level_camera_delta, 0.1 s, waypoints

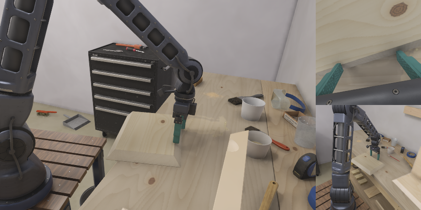R 94 441 691, -5 99 -11, 27 12 96, 110. Camera 1471, 2 44 90, 100 -4 0

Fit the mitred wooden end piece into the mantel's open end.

R494511521503471499501
